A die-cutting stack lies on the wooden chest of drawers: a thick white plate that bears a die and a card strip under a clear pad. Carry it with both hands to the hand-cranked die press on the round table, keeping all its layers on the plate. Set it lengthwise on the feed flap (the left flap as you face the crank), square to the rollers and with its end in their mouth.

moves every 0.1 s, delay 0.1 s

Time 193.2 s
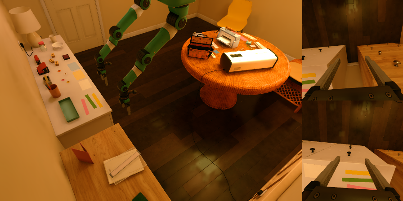C547 R396774560500600500555500417080e432670584 L451774477500600500556500417080e487670501

hold
L499500499
L495500494498501503500
L489499485496503506500e507508501
L482497476493505510500e513515502
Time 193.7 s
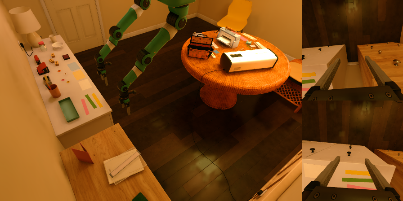C547 R396774560500600500555500417080e432670584 L450774476498600499555500417080e488670501

L478494467490506513500e519522504
L476490462487507515500
L477486461486507515500
L481483465486507514500
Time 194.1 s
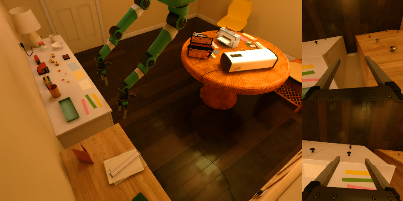C547 R396774560500600500555500417080e432670584 L443772465483598488549498413080e493676502

L486483471488506511500
L492487480491504508500
L495492489
L498497495497501502500
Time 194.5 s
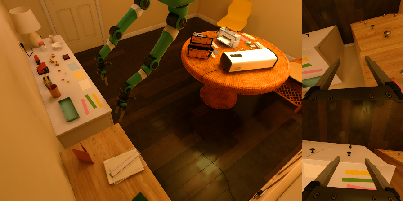C547 R396774560500600500555500417080e432670584 L439767456471593477544492411080e499682504

hold
L500500500
hold
hold
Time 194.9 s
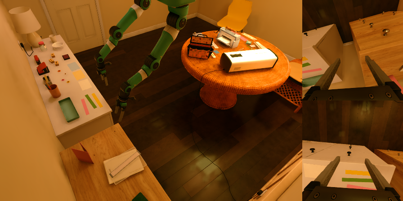C547 R396774560500600500555500417080e432670584 L438766455469592476543491410080e500683504

R500500499
R497500495499500502500
R493500485496501505500
R488498473493502508500e512512499
R485495461490503511500e519519500
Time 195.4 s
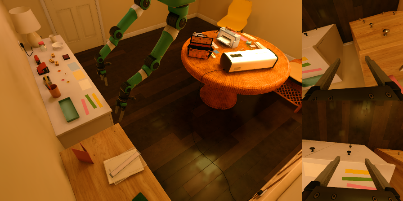C547 R395774559498600499555500417080e433671584 L438766455469592476543491410080e500683505

R484491453487504514500e524524502
R486487450485504515500e526524503
R489483453484504513500e526523505
R493483460486503511500
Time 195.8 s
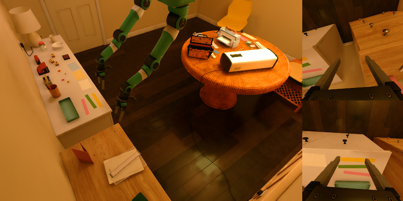C547 R390771544483598486552497415080e440677584 L438766455470592476544491410080e500683505

R496485470489502508500
R499491482493501505500
hold
hold
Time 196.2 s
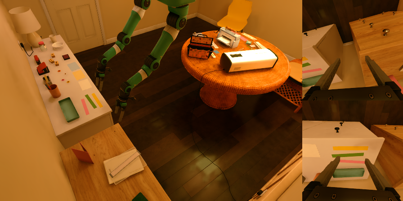C547 R388766533473593474550490414080e446683585 L438766455470592476543491410080e500683505

hold
hold
R510500488496501499500 L499492486495503501500
R522501475492503498500 L498483471489506502500
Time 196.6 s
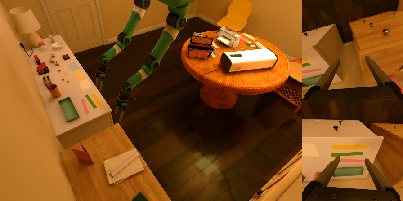C547 R388766532472592473550490414080e446683586 L438766455469592476543491410080e500683505

R536500461489504496500 L501476459484509501500
R544497455487504495500 L505474456482510500500
R549493454487504493500 L512476457483511499500
R552490454486504492500 L518478460483511497500
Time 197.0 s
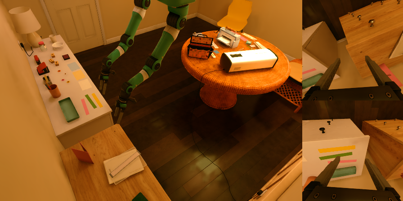C547 R400766520474589462545477414080e452685584 L439758442465586464534476409080e502684503

R553487456486504491500 L523481464484510496500
R554485457486504491500 L526483468484510495500
R555482459487504491500 L527483470485510494500
R555480461488503490500 L529483472485510494500
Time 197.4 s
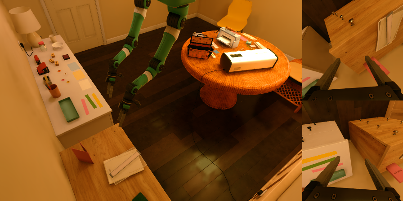C547 R418761505480584450538459417080e460689584 L446752430464580453521458412080e508686503

R555477463488503490500 L530483473486509493500
R556476465488502490500 L531482474486509493500
R557474466488502490500 L531482476486509493500
R556472467488502489500 L532481477486509493500
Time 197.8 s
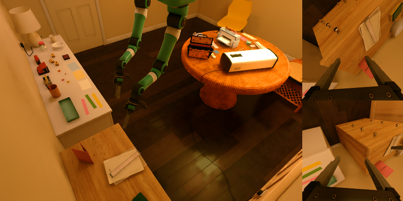C547 R436754492487578439529444422080e467691584 L457746421464575444507442419080e514690504

R556471469488502489500 L532480478486508492500
R556469471489502489500 L532480478486508492500
R556468472489502488500 L532479479486508492500
R556467473489502488500 L532479480486508492500
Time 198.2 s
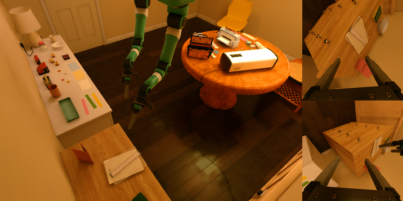C547 R455744481495571430519432430080e473692583 L467739413464568436494430429080e520692505

R555467475489501489500 L531479481486507492500
R552468477489501489500 L529479482487506492500
R545471481491501490500 L525482485489505493500
R537477485493500492500 L521485488491504494500
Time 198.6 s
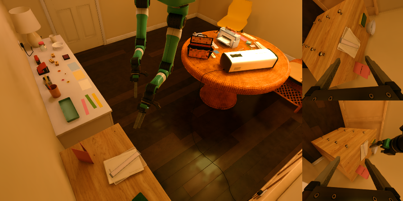C547 R474733473502562421508422439080e479692582 L478732407465561429481421442080e525694506

R523485490495500495500 L513491493494503496500
R512493496
R503498499 L502499499
hold
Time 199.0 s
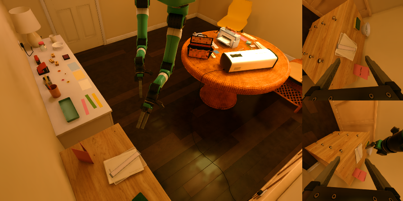C547 R481728470505557418503418443080e481691581 L482729405465558426476418448080e527694507

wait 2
B502502500
B507508498
B514517496
B522526494
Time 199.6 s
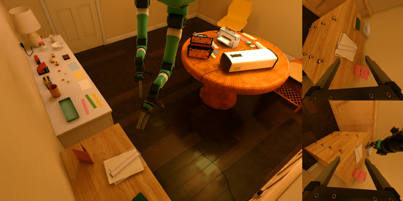C547 R481728468505557418503418443080e481691580 L482729403465558426475418448080e526694505

B529534492
B534540491
B538545490
B541549489
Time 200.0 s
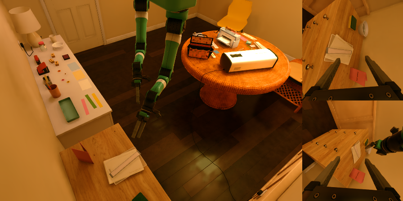C547 R476728451503557418502418443080e479691562 L476729386463558427474418449080e523694487

B543550489
B542550489
B541548489
B538544490
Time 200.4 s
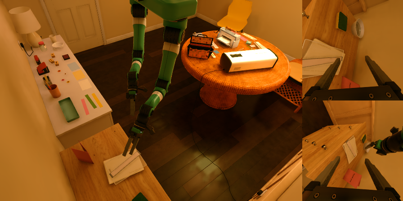C547 R468728424500557418500418443080e475691535 L466729359461557428473418449080e516694458

B533539491
L500500501 B528533492
B522526494
B514517496
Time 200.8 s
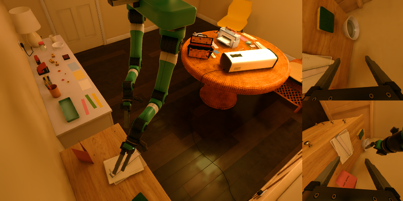C547 R462728402498557418498418443080e471691513 L457729337459558429471418450080e510694435

B506508498
hold
hold
hold
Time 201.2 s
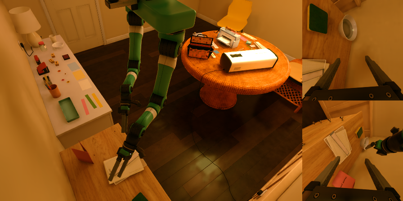C547 R460728397497557418498418443080e470691508 L454729332458558430471418450080e508694429

hold
hold
R500503500e500503500 L500503500e500503500
R500510500e500510500 L500510500e500510500
R500519500e500518500 L500519500e500518500
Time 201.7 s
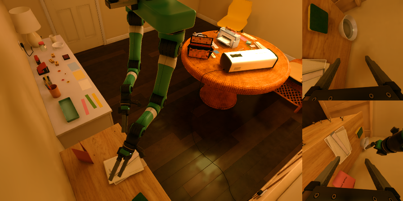C547 R460728397497557418498418443080e470691508 L454729332458558430471418450080e508695429

R500528500e500524500 L500528500e500524500
R500531500e500526500 L500531500e500526500
R500530500e500526500 L500530500e500526500
R500527500e500526500 L500527500e500526500
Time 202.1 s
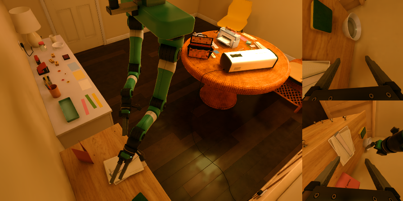C547 R460737397497557418498418443080e470698508 L454739332458558430471418450080e508701429

R500524500e500526500 L500524500e500526500
R500517500e500524500 L500517500e500524500
R500509500 L500509500
hold
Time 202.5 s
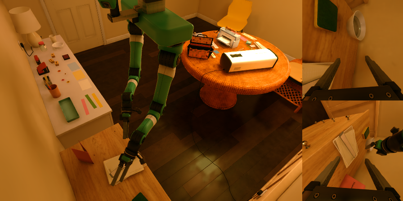C547 R460745397497557418498418443080e470707508 L454746332458558430471418450080e508710429

hold
hold
R502515494 L498514494
R503529487 L496527489
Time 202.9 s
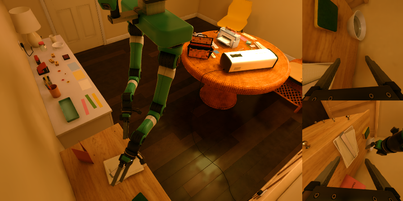C547 R460745397497557418498418443080e470709508 L454746332458558430471418450080e508712429

R505540483 L494538488
R506541483 L494540493
R509531485 L491531503
R511519486 L489519510
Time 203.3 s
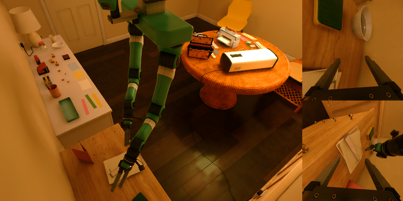C547 R461758391497557418498418443080e470704501 L452759328458558430471418450080e506710425

R513508488 L487508511
R514503491 L486504509
R513501495 L487502506
R511500497 L489501505
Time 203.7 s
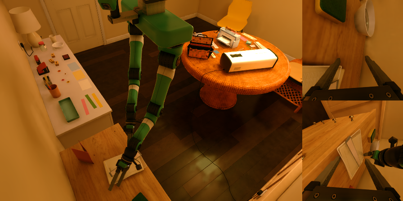C547 R465761387497557418498418443080e471698492 L448762331458557430471418451080e504709426

R507500498 L493501504
R503499500 L496500501
R497495508 L497496498
R492492518 L496491496
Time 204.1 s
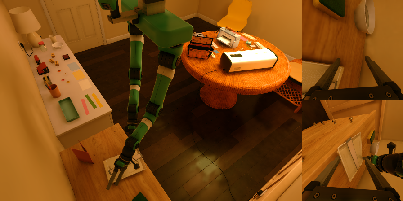C547 R468761387497557418498418443080e472696491 L446762332458558430471418450080e503709426

R487487529499500500500 L491486496499499500500
R483482537497500500500 L483484499499498500500
R483480540494500500500 L471488510500495500500
R483481538490500500500 L459494522500492500500
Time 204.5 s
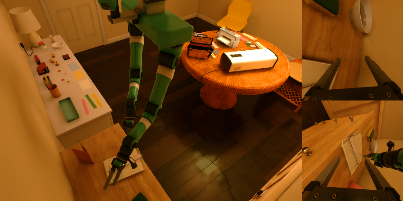C547 R463756396497556417498417444080e472707505 L442757332459557429471418450080e501708425

R485482534488499500500 L451500531500490500500
R485483532487500501500 L449504534500489500500
R487484528489500501500 L463510528500491500500
R489487524 L482518518
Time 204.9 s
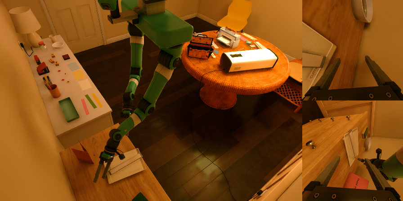C547 R458750408497545411499411455080e471715521 L426758342467558425477418447080e491705427

R493492516 L501519511
L512513508
L518505509
L523502510
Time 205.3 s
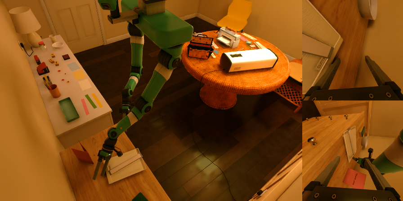C547 R456747413497541409499409459080e472717529 L425762346469557424479418447080e487703428

L527502512
L528502512
L529502512
L530502512
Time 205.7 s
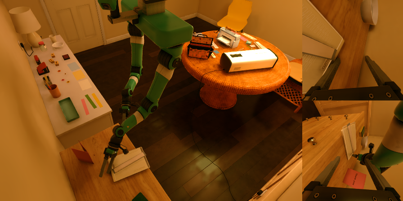C547 R456747413497541409499409459080e472717529 L434762350469558424478418447079e496710434

L530502512
L529502512
L526502511
L522502509
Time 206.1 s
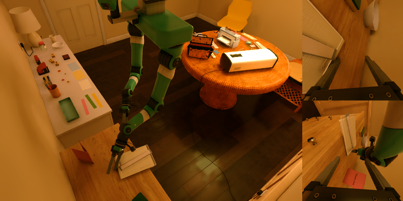C547 R456747413497541409499409459080e472717529 L443762353469558424479418447079e505715441

L513496506
L505489502
L500477500496500501500
L501468500492500503500
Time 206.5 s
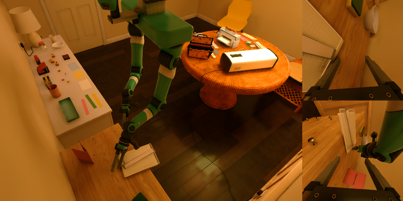C547 R456748413497541409499409459080e472717529 L447760355470558424478418447080e509716444

L505467502489500504500
L507470503489500505500
L506479502491500504500
L503488501
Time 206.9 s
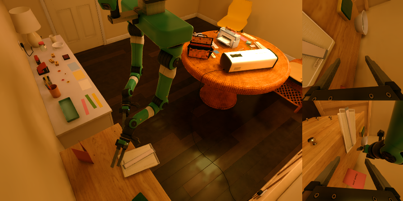C547 R456748413497541409499409459080e472717529 L449750356467547418482412456080e513717448

hold
hold
hold
R497498503496500499500 L508498501495501502500
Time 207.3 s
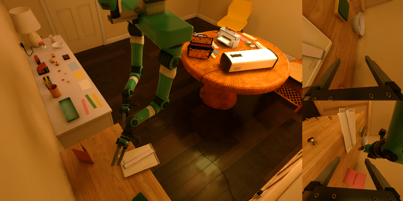C547 R456747413497541409499409459080e472717529 L449748356467544417484410459080e514718449

R493496505492501499500 L516495503489502505500
R492493505488502499500 L523492507485505507500
R495491503485504500500 L524489511483507509500
R500488500483507502500 L525487514484510510500
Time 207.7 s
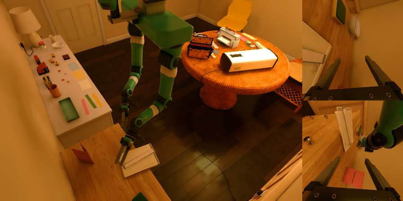C547 R454746415497532405497405468080e472717531 L454746357462532413488405470080e519718453

R504488499483509504500 L524487518486513510500
R508487498483511506500 L524486521488514510500
R511484498483512506500 L524482521487514511500
R514480498484513506500 L525477522487514510500
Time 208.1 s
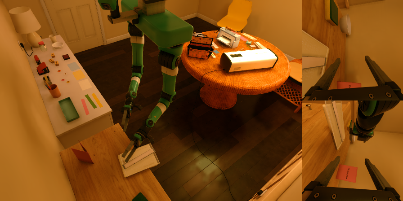C547 R456742414485513402500401487080e473718533 L462742363447513416496401487080e527718463

R514475498486513505500 L526473522488514509500
R513472497490513502500 L525470523491515506500
R511470496494512500500 L523470522493516503500
R510469494498510498500 L521471520496515499500
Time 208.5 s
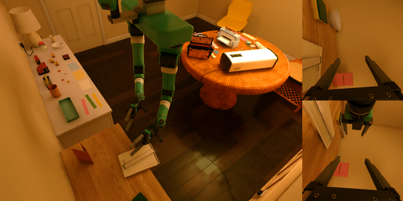C547 R460733413470497405504400502080e476717531 L471733371433497426505400500080e527717472

R509470494501509497500 L520472518498514497500
R508474495502507497500 L518475515500512496500
R507479496503505497500 L516479512501510496500
R505486497 L510487507501507497500
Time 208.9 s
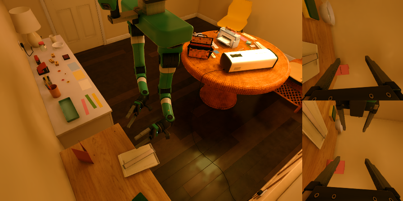C547 R463724411461498408501400501080e478717528 L478724377422498438502400501080e521716475

L505493503
hold
hold
hold
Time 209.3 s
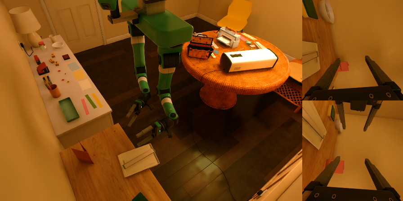C547 R464721411459500409500400500080e479716527 L479721379419500441500400500080e519717474

B499500501
B493500511
B483500528
B474499544
B470499551
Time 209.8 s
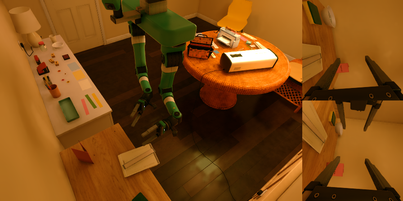C547 R473721411464500407500400500080e481716528 L490721380422500437500400500080e523717476

B472499547
B480500534
B491500515
hold
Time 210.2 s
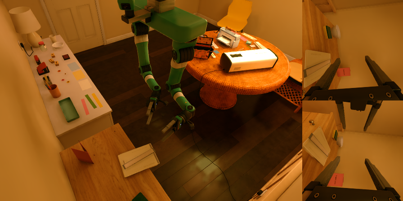C547 R494721415476500403500400500080e487716531 L515721385431500428499400500080e536717486

hold
hold
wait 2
R500501500 L500501500
R500506500e500506500 L500506500e500506500
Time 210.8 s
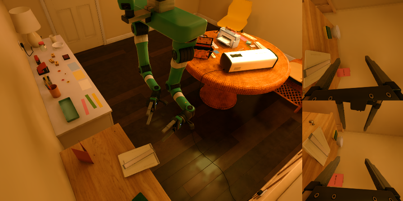C547 R493721414476500403500400500080e487716531 L514721385430500428500400500080e536717486

R500513500e500513500 L500513500e500513500
R500521500e500521500 L500520500e500521500
R500527500e500525500 L500527500e500525500
R500531500e500526499 L500531500e500527499
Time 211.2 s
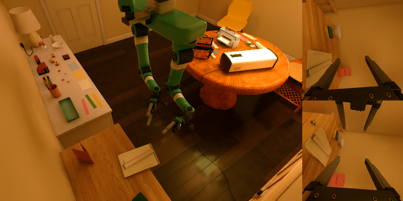C547 R493725414476500403500400500080e487720531 L514725385431500428500400500080e537720486

R500532500e500526499 L500532500e500527499
R500530500e500526499 L500529500e500526500
R500526500e500526500 L500526500e500526500
R500525500e500526500 L500526500e500526500
